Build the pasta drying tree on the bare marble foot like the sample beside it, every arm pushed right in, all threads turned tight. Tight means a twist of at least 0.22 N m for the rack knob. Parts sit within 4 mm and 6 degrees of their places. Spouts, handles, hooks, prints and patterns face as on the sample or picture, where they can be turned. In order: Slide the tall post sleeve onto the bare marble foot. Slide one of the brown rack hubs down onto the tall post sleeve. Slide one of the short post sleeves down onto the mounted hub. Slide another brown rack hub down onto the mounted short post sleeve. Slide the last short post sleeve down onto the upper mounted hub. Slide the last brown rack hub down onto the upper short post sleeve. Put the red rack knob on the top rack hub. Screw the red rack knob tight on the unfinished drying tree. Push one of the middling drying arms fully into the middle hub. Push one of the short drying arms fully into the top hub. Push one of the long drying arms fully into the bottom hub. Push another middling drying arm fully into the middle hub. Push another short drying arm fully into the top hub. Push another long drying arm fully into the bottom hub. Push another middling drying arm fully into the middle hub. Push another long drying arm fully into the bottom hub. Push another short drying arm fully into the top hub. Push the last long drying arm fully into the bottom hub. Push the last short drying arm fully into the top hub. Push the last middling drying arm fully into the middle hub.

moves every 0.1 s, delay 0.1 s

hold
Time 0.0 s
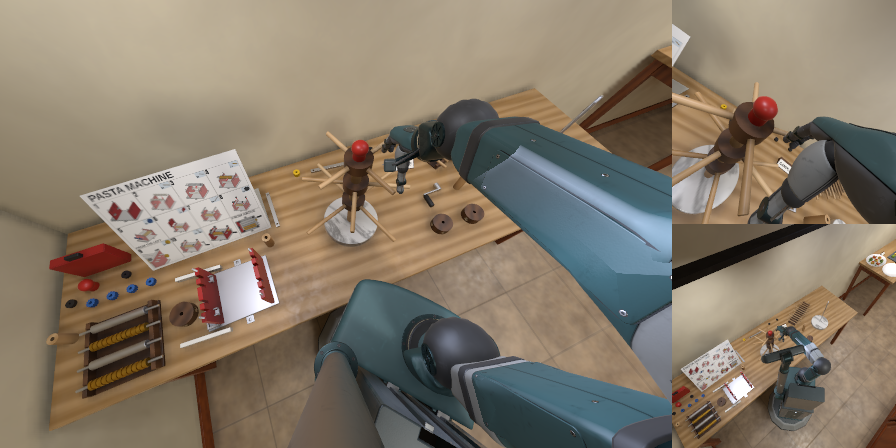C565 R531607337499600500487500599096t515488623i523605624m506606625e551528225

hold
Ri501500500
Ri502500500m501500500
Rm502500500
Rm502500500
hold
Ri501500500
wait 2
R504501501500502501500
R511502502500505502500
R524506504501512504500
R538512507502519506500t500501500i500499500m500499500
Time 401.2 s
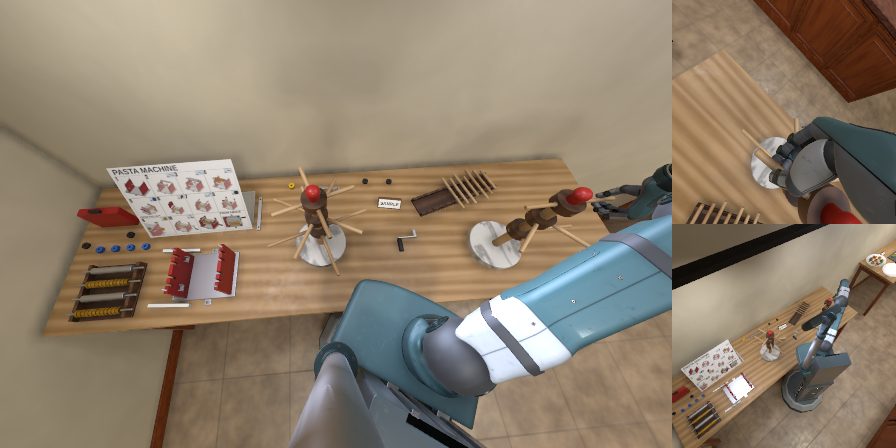C565 R680637331496580560506560420006t515537624i524557626m506558625e604557276

R498496505500490500500
R498499502500497500500t500522492m499489495
R497503496500508500500
R497500498500502500500
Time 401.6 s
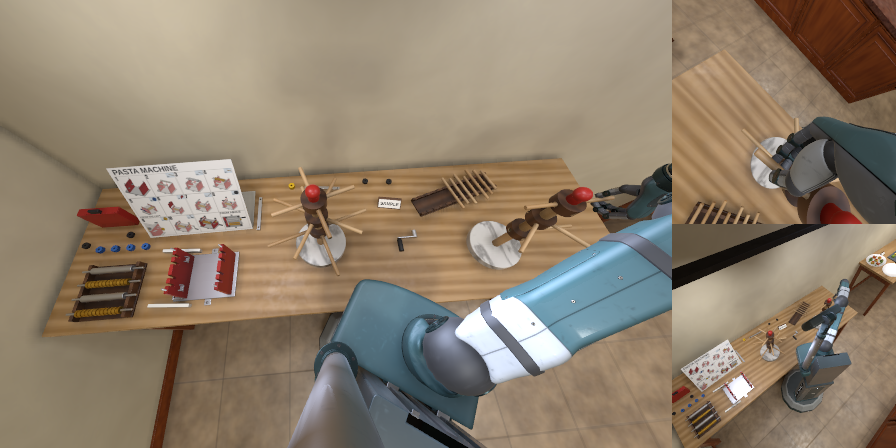C565 R680637331495580560506560420006t515536624i524557626m506558625e604557276

R498496504500491500500
R498499502500498500500
R497503496500508500500
R497501499500501500500
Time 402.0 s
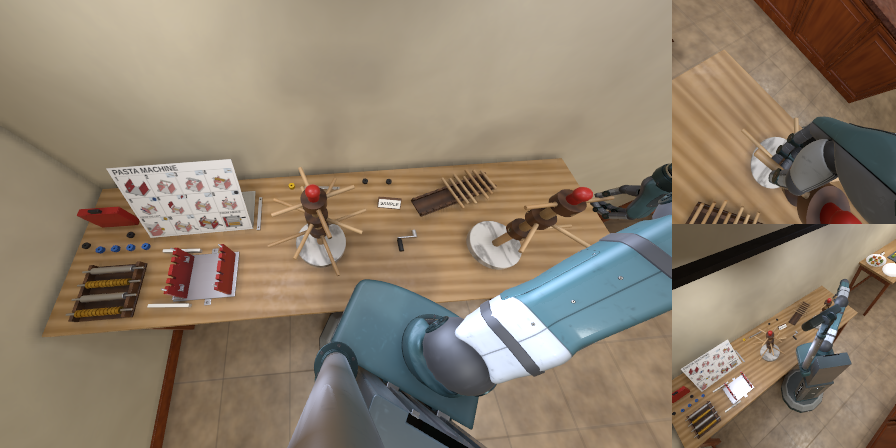C565 R680637331495580560506560420006t515536624i524557626m506558625e603556276

R498497504500491500500
R498499501500498501500
R497502496500508500500
R497500499500501500500
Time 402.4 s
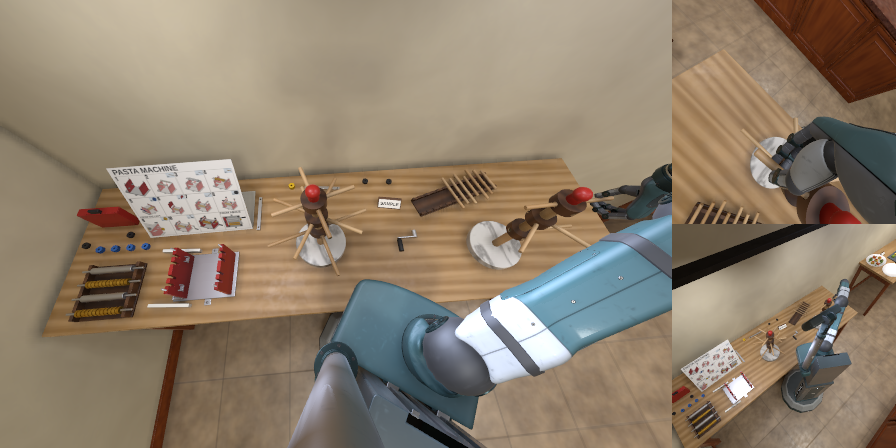C565 R680637330495580560506560420006t515536624i524557626m506557625e603556276

R498497504500491500500
R498500502500498500500
R497502497500508500500
R498500499500501500500
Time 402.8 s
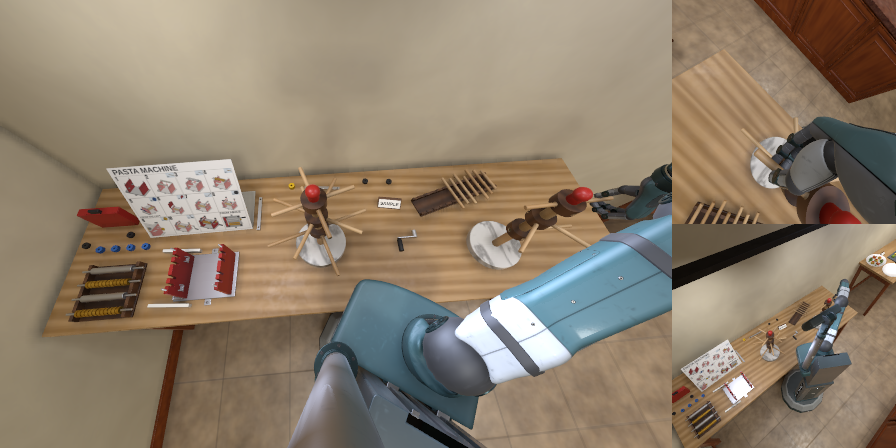C565 R679637331495580560506560420006t515536624i524557626m506557625e603556276

R498497503500492500500
R498499501500498500500
R497502497500507500500
R497500499500501500500
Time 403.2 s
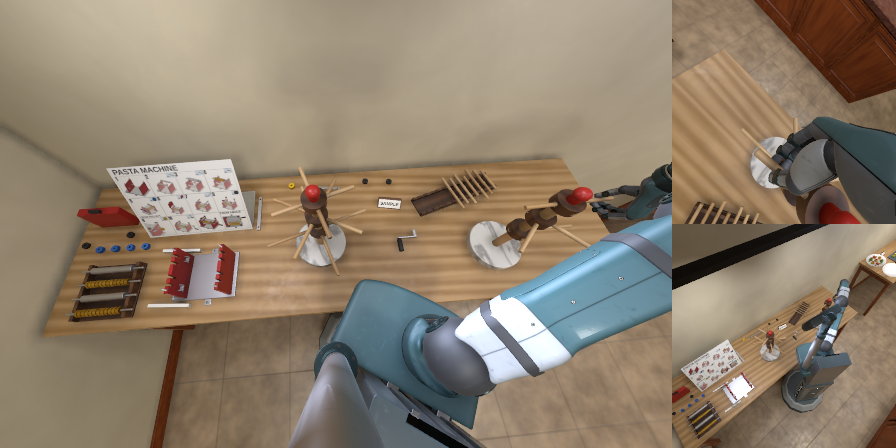C565 R679637330495580560506560420006t515536624i524557625m506557625e603556276

R498497504500492501500
R498500501500498501500
R497503497500507500500
R497500499500501500500
